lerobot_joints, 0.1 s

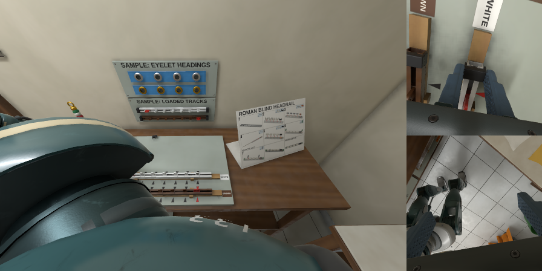R joints 168 73 -124 120 -50 115 -131, 267 -329 490, 0 0 -100, 0 -100 0, 110. L joints 64 119 -118 108 88 -38 -64, 99 572 64, 1 0 -100, 76 65 0, 28. Torso joints 481. Base. Head 40 43. Camera 93 53 614, 56 47 -68, 64 -77 0
{"right_j1.pos": 168.3, "right_j2.pos": 72.7, "right_j3.pos": -124.4, "right_j4.pos": 119.9, "right_j5.pos": -50.3, "right_j6.pos": 115.4, "right_j7.pos": -130.6, "right_grip.pos": 100, "left_j1.pos": 64.3, "left_j2.pos": 119.4, "left_j3.pos": -117.8, "left_j4.pos": 107.5, "left_j5.pos": 88.2, "left_j6.pos": -38.2, "left_j7.pos": -63.7, "left_grip.pos": 25, "t1.pos": 481.1, "forward.pos": 0.0, "left.pos": 0.0, "turn_left.pos": 0.0, "pan.pos": 39.9, "tilt.pos": 42.9}

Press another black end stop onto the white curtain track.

{"right_j1.pos": 168.2, "right_j2.pos": 72.3, "right_j3.pos": -124.4, "right_j4.pos": 119.9, "right_j5.pos": -50.1, "right_j6.pos": 115.2, "right_j7.pos": -130.4, "right_grip.pos": 100, "left_j1.pos": 64.5, "left_j2.pos": 118.1, "left_j3.pos": -119.3, "left_j4.pos": 106.2, "left_j5.pos": 88.5, "left_j6.pos": -36.8, "left_j7.pos": -63.8, "left_grip.pos": 15, "t1.pos": 481.2, "forward.pos": 0.0, "left.pos": 0.0, "turn_left.pos": 0.0, "pan.pos": 39.8, "tilt.pos": 42.9}
